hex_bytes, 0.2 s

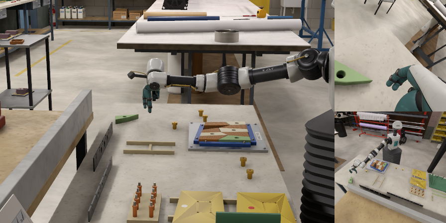R -80 633 2346, 1 100 0, -20 0 98, 57, tips 15 10 125, 24 83 126, 6 83 125, -10 40 66, -22 39 59. Base. Camera 1473, 0 27 96, 100 -1 0

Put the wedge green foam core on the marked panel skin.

80080080080080080067880080080080080080080080080080080080080080080067A6978A9
